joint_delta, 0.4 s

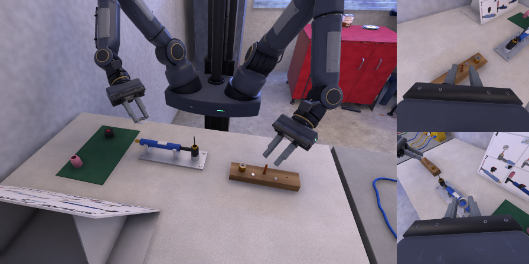R joints 33 18 23 119 58 29 62, 483 -158 137, 52 64 -56, 78 -63 0, 25. L joints 8 26 -22 113 79 42 44, 515 258 81, 62 -52 -59, -64 -77 0, 29. Torso joints 502. Base. Camera 944 154 519, -73 -19 -65, -24 97 -2

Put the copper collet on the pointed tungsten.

R500500500500500501499475 L498532515486535486478500 B500500500
